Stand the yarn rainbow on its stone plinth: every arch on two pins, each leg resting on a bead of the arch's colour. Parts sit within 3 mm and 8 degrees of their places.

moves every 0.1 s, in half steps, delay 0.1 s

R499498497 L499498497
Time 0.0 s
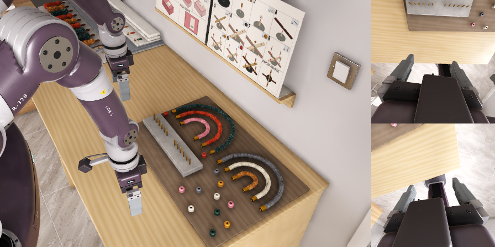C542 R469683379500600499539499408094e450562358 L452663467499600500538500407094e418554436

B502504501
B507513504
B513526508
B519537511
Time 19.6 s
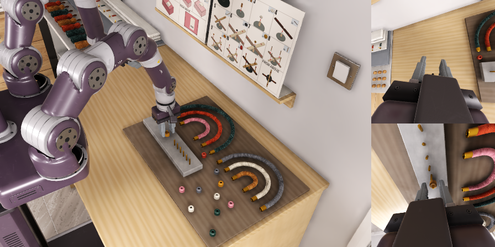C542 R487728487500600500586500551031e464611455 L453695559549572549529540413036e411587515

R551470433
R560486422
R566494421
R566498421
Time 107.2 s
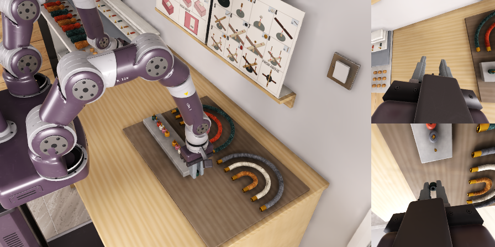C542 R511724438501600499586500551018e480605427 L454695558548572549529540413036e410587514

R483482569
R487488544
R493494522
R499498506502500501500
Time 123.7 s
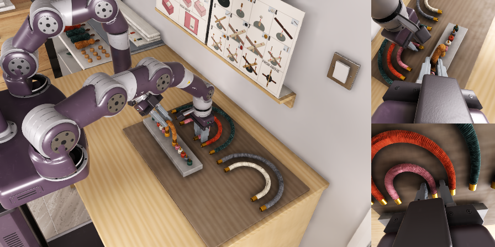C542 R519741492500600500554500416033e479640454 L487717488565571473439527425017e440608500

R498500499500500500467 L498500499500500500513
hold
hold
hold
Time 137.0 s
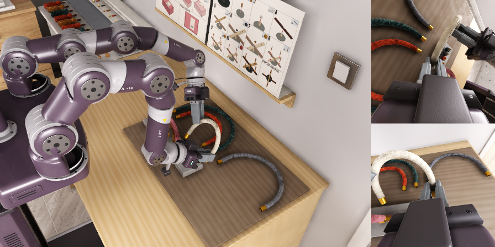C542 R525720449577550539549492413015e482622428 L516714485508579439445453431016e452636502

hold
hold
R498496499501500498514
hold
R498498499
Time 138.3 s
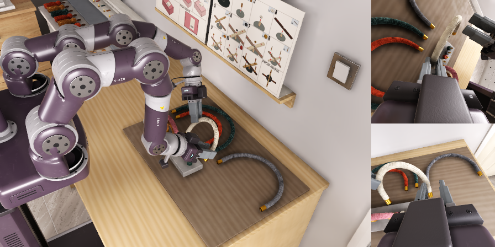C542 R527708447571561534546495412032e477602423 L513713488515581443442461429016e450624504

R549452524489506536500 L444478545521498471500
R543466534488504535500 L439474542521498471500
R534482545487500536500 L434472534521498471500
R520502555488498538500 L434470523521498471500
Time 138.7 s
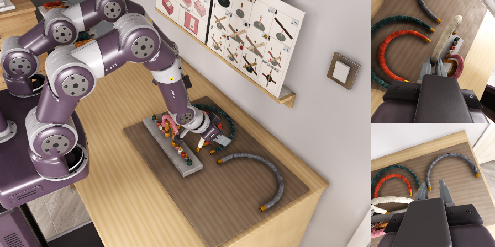C542 R537700453554580526544499410032e475593424 L501709498535583457438486423016e440604506

R508524559487496536500 L438470513521498471500
R494544562486494534500 L444474503520498472500
R480560566484492533500 L451480495520498472500e467468489
R469572565484492530500 L458492492518500478500e481486488
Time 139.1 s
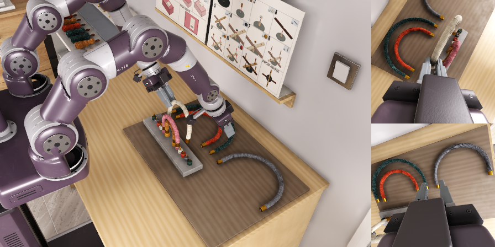C542 R539707466530594518547502412032e481604433 L488703500552580471439511421016e431593504

R462578561485492528500 L468510492512500489500e497502493
R458580556483492527500 L479518489503500495500
R458576552484492525500 L485518490
R461564539487494520500 L488514493
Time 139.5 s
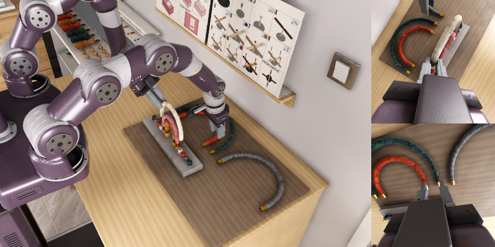C542 R531724479509599506551500414032e483624445 L482705498558578476441521422016e430594504

R471546524493494512500 L493506496
R483524513497496505500
R492508505
hold
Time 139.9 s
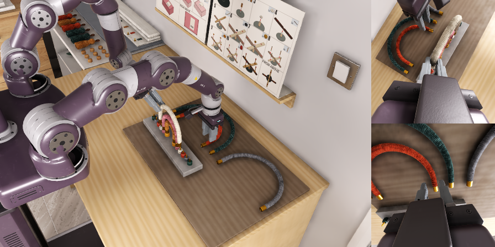C542 R526732484500600500554500416032e483633449 L481707498558578476440521422016e431595504

hold
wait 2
L499498497
L500498496
hold
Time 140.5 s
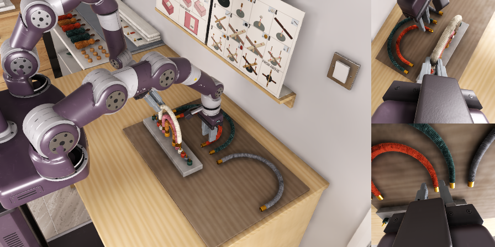C542 R526732484500600500554500416032e483633449 L481707497558578476440521422016e431595504

hold
hold
R500514493 L498502499
R499530490 L500506500503498499500
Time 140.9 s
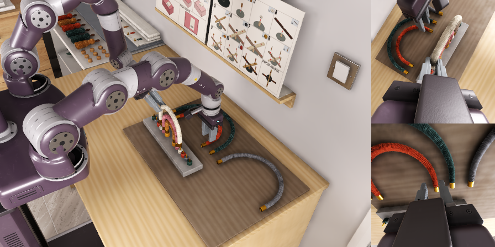C542 R526734484500600500554500416032e483634449 L481707497558578476440521423016e431595504

R498536492 L502508501
R500530496 L500508500
R499518497 L498510499
L498510499
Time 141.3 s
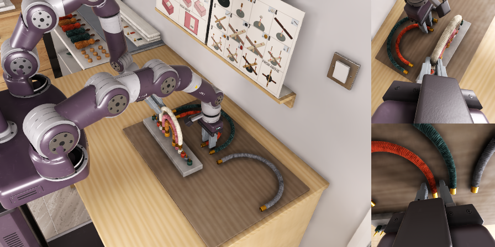C542 R526741483500600500554500416032e484640448 L481710497559578478441522422016e432597504

L498510499
L498510499
R498498499 L498506499
L498502499
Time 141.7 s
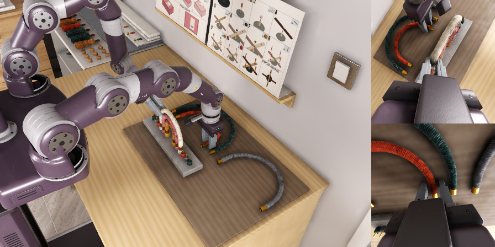C542 R526741483500600500554500416032e484640448 L481712497559578477441522422016e433599504

hold
hold
L498498499
hold
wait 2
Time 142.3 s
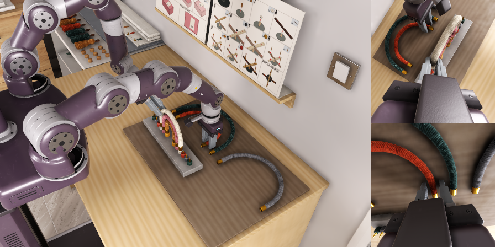C542 R526741483500600500554500416032e484640448 L481712497559578478441522422016e433599504

R498498499500500500468 L498498499500500500514
hold
hold
hold
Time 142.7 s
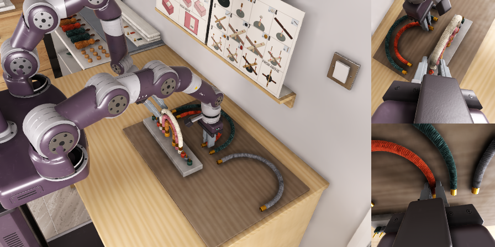C542 R526741483500600500554500416015e484640448 L481712497559578477441522422030e433599504

R497492498 L496496500
R497480498 L487486501
R499464497502502497500 L484474507498500503506
R504448490509502489500 L492464516493500512500
R509442482514500481500 L506462525487500520500
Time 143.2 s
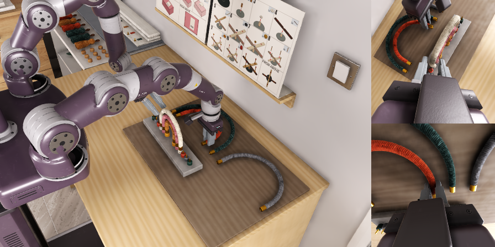C542 R526735483502600502554500416015e483631447 L479708499557579476441519422036e430594505

R509446475518500476500 L525468528483500527500
R507454469519502474500 L540474530482498529500
R503458464519502474500 L548480530481498531500
R498460461520502472500 L552482530482498533500
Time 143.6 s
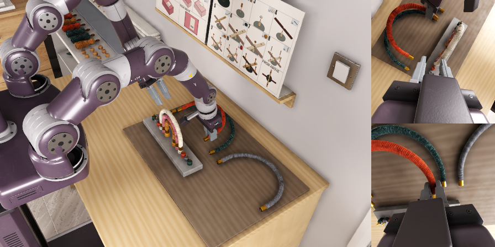C542 R528725477521597515553502415015e480614441 L486701505542584467440499420036e432593509

R492464464521500471500e476456466 L551482527484498533500
R487468464518500471500 L548484521483496532500
R485472467516500470500 L544486516483496532500
R483476471516500470500 L540488511484498530500
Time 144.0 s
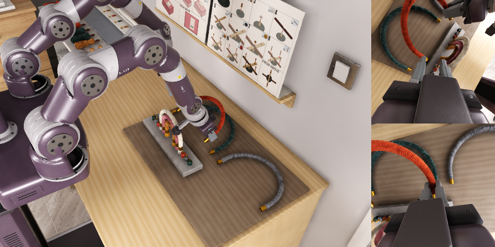C542 R526718469541587529554503416015e476605434 L498698511523586455445473421036e439606512

R483482475516498470500 L532490506483498527500
R485484483514498473500 L523492500485498524500
R487490490509500482500 L514496497489498517500
R490494494506500490500 L505498496492498509500
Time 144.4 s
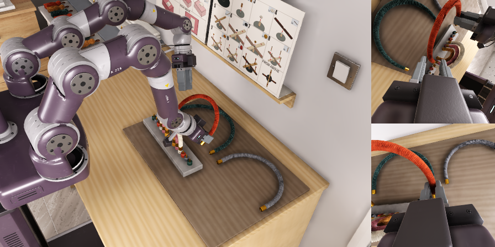C542 R523714465557573538555501416015e474605432 L505696513506584446453455424036e445623514

hold
L499498497
L499498497500500500500
hold
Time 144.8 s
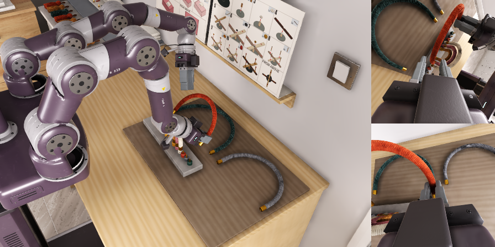C542 R522714464559571539555501416015e474606432 L506696512504582444455451425036e445626515

hold
hold
R498496499
L496498500
hold
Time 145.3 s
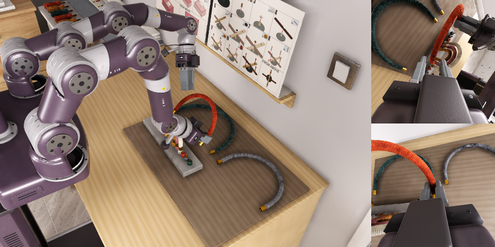C542 R522714464559571539555501416015e473606432 L506696512504583444455451425036e445626515

hold
L498504492
L499512487501502498500
L499518483
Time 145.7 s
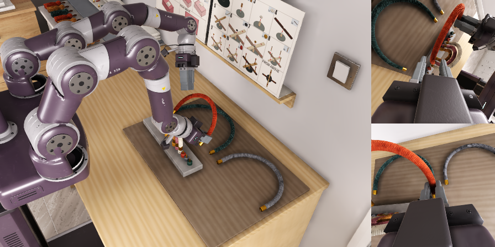C542 R522714464559571539555501416015e473606432 L506697512504583444454451426036e446626514

L500522481503502499500
L499522483
L499516487
L498506492
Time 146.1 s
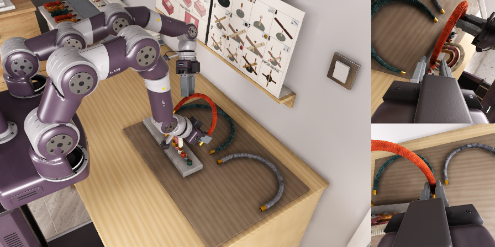C542 R522714464559571539555501416015e473606432 L506702508503583445453452426036e447627512

hold
hold
L497498501500500500464
hold
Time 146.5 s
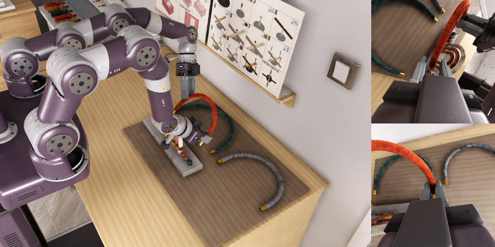C542 R522714464559571539555501416015e473606432 L506702508504583445453453425034e447627512

hold
hold
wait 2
R498498499501500498514
hold
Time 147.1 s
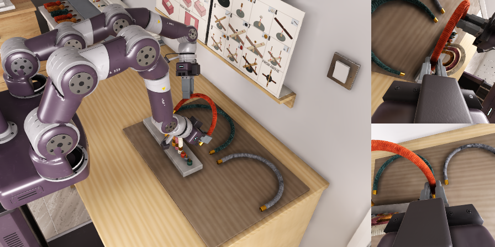C542 R522714464559571539555501416018e474606432 L506702508504583445453453425016e447627512

R498498499500500500500
hold
R493492496
R485484490
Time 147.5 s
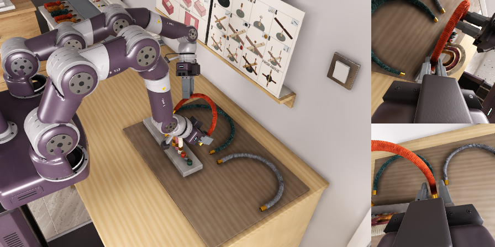C542 R522713464559571539555501416029e473605432 L506703508503583445453453425016e447627512

R486474473496500502500 L494498499500500496500
R498470447486502508500 L490500501503500492500
R519476425479506511500 L483500501508500484500
R541490415477508514500 L474500500513502475500
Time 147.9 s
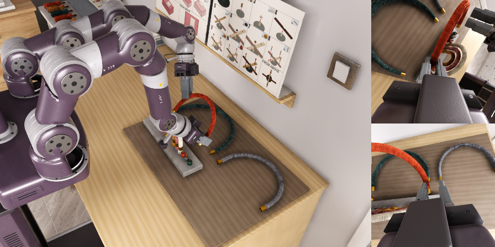C542 R522708454556576532554496416029e472598425 L505703508509584447450458424016e445620512

R557504413477508518500 L464498501516502470500
R565516415479510518500 L456494499517502468500
R569522420482510517500 L451492495518502467500
R570526426483508515500 L448488493518502467500
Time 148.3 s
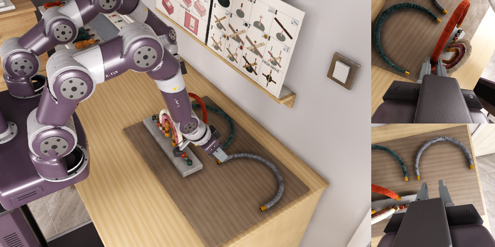C542 R536711436547587517549490414029e479599417 L496702508529586459442482421016e437602510

R573530428486506515500 L448486489518502467500
R573534432488504516500 L450484485517502468500
R574540435489502517500 L456486484519504469500
R574544435491500518500 L463490484519504469500
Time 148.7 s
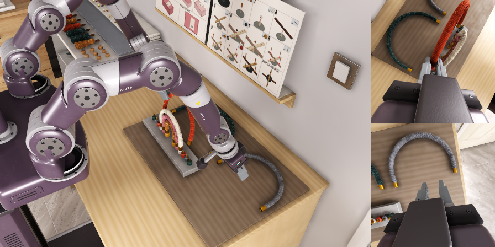C542 R552719423536593507548488413029e490609411 L486700505548582471440507421016e429591507

R573548444494496520500 L469498485516502475500
R568548455501494522500 L472510488511500483500
R555542468507494519500 L478520491
R539530479509496513500 L482522491
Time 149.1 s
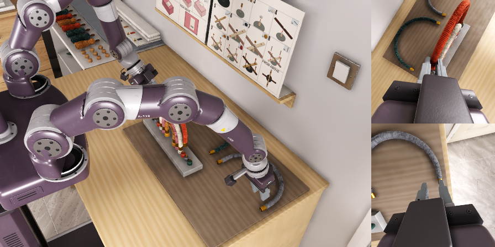C542 R566729413520598508553496415029e500629404 L480702502558578477441521422016e427591506

R521516489506498506500 L487514494
L490504496
R500498500 L496500500499500497500
L497498501
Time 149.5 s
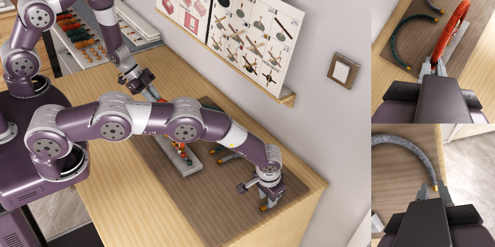C542 R569731411517598511554500416029e502636402 L478704501558578477441521422016e427592506

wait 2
R497498501
hold
L499498502
hold
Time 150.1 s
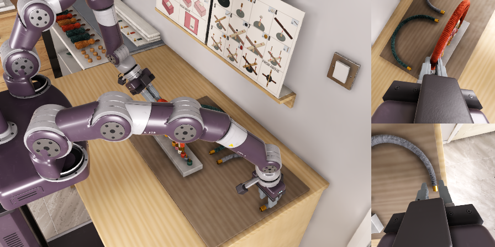C542 R569732411517598511554500416029e502636402 L478704501559578477441522422016e427592506

hold
hold
R498512499 L500502500
R499528497 L503508502
R499534497 L502510501
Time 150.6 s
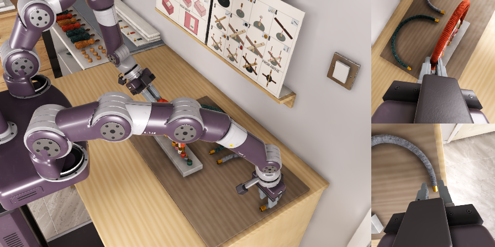C542 R569734411517598511554500416029e502640402 L479705501559578477441522422016e428593506

R498532499 L499510502
R497518501 L497510501
L497510501
L497512501
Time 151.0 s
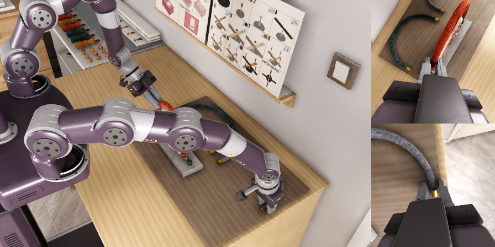C542 R570740411517598511554500416029e502644402 L479707502559578477441521422016e429596507

L497512501
hold
hold
R496498500501498498471 L497500501502500501514
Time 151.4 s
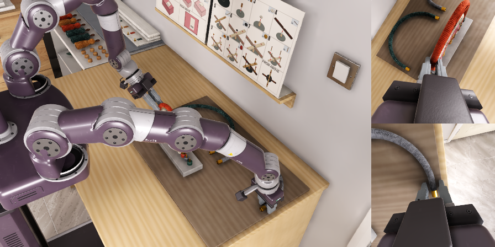C542 R570740411517598511554500416029e502644402 L479709502559577477441522422016e430597508

hold
R497496501500500500500
hold
R499494502
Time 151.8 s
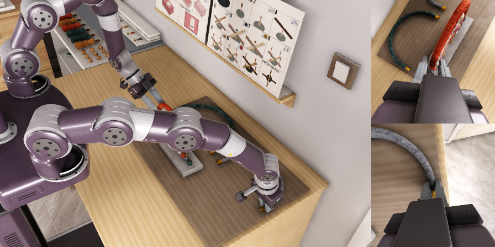C542 R569740411517598511554500416015e502644402 L479710502558578477441522423030e430597507

R497482501 L492490502
R497464501499500497500 L485482505498500499506
R489442507497502493500 L482470510495500504500
R478428517494502487500 L486460515492502509500
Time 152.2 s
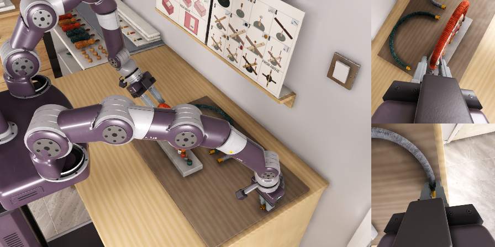C542 R569735411519598511554499416015e501635402 L477707502558578476441521422036e428594508

R467434527493502477500 L501464513488504516500
R455448534493504470500 L519476512485504521500
R444456545501504468500 L535484512482504524500
R434460553510502466500 L542488512482504524500
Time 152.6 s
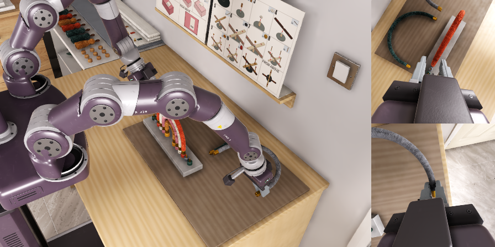C542 R562722417538592505550485415015e493614409 L480700505548582468437506422036e428591509

R428466554514498466500 L547490508484504525500
R423474558516496467500 L553494505484502525500
R423482558519496469500 L557500503484502525500
R428490554519496469500 L559504499482504524500
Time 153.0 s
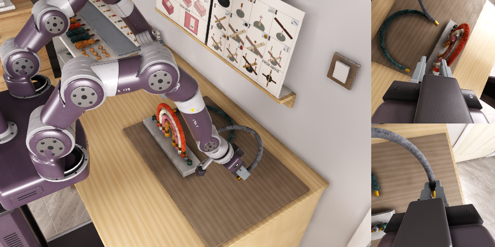C542 R546716429560579515546482413015e483607414 L492699507532584456436485425036e435599511

R433498550521494471500 L557508496482502524500
R437504543522494472500 L554510493483502523500
R444508536522496472500 L546510494485502521500
R454508528521496473500 L536510492487502518500
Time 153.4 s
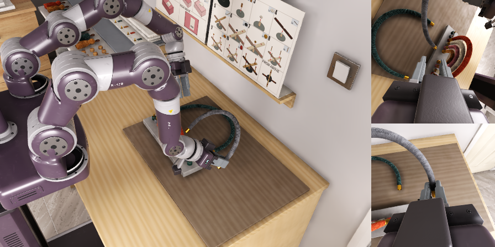C542 R532716440574561529545486412015e480613421 L505701507515582445439464430036e444619513

R468506520517496480500 L523508493490500513500
R480506513512498489500 L515504495493500507500
R490504505506500494500 L506500494
hold
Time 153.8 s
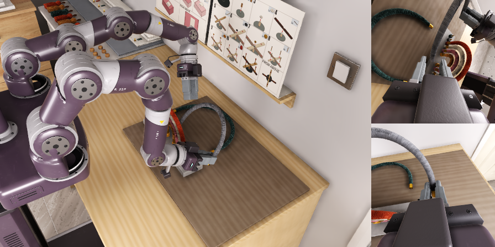C542 R526717444580548536546490412015e480621423 L510703506507579439442454433036e447632513

hold
L497498501
hold
L498500499
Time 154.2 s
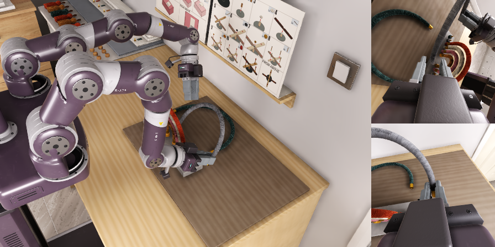C542 R526717444580547536545490411015e480621423 L510703506507579439442454433036e447632513

L497506493
L497514489499500497500
L499520483
L498524480
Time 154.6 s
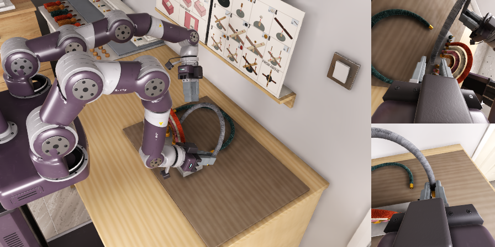C542 R526717444580547536545490411015e480621423 L510705504508579439442454433036e448632512

L498522480
L498516485
L498508492
hold
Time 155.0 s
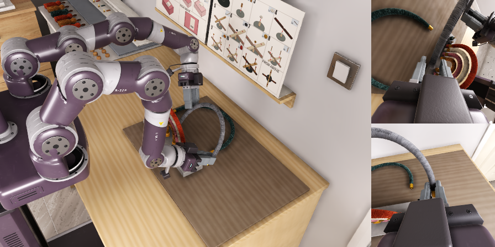C542 R526717444580547536545490411015e480621423 L510710500508579439442454433036e449634511

hold
L497496501500500500464
hold
hold
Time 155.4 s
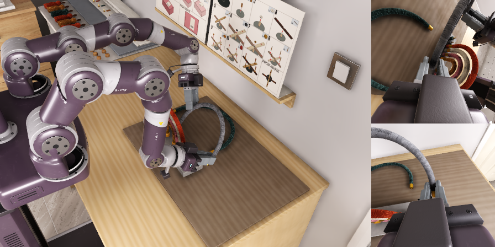C542 R526717444580547536545490411015e480621423 L510710500508579439442454433016e449634511

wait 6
L496498500
hold
hold
hold
R498498499501500498514
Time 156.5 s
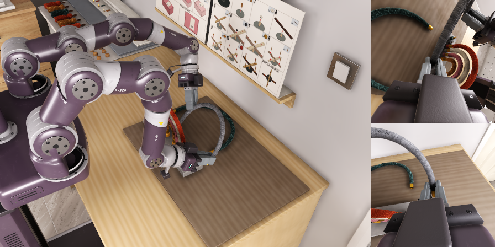C542 R526717444580547536546490412015e480621423 L510710500508579439442454433016e449634511

hold
R498498499
hold
R490494496
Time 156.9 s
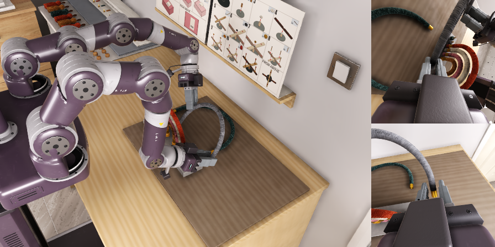C542 R526717444581547536546490412029e480622423 L510710500508579439442454433016e449634511

R479486492
R481468488499502506503 L494496501500498496500
R500444488495504516500 L487496509504498493500
R523432493493506526500 L478492517508498486500
